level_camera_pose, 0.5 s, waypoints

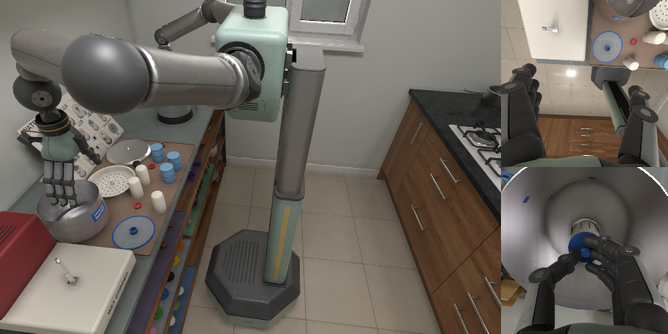R -416 746 1459, -3 100 6, 17 6 -98, 11, tips 0 -14 145, 23 8 145, 0 15 148, -23 7 145. L -407 502 515, 0 100 0, 12 0 99, 126, tips 0 76 145, 23 -74 147, 0 -74 147, -23 -74 147. Base. Camera 1723, 2 66 75, 100 -3 0
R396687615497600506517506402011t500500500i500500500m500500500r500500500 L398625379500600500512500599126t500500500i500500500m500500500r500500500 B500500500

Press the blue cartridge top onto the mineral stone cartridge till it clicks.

R396685615497600506517506402000t500503499i500501500m500493498r500502501 L398626379500600500512500599126 B500501500
